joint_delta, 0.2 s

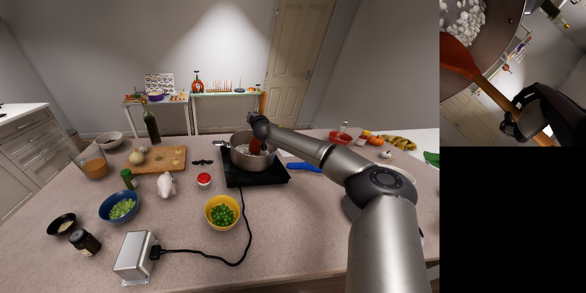R joints 117 40 61 75 -150 -39 3, 739 -257 1180, 67 -72 -18, 73 68 -1, 7, tips 15 25 90, 15 52 91, 5 38 53, -8 37 47. Torso joints 775. Base. Head -6 35. Camera 139 -11 1464, 81 -8 -58, -10 -99 0

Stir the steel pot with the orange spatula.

R517554499559487491494493t502522487i505477482m500500500r500500500 B500500500
